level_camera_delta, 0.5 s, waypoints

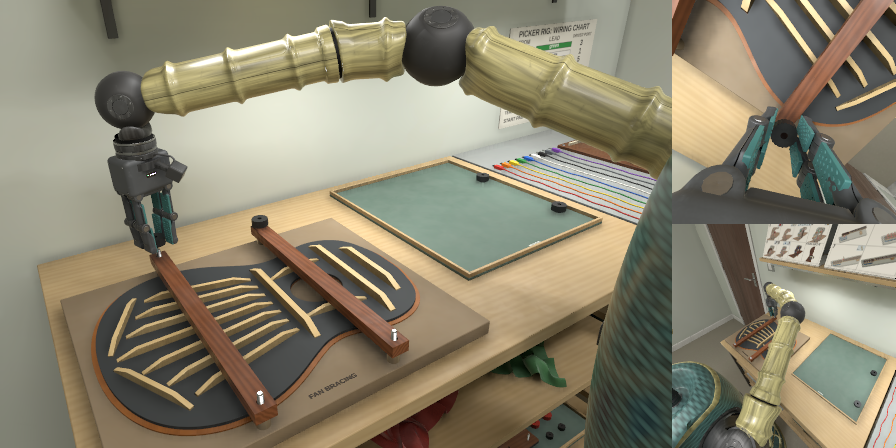R -321 399 773, 1 100 0, -61 0 -79, 29. Base. Camera 501, -1 45 90, 100 2 0

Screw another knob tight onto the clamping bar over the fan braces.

R500504502500500500472 B500500500
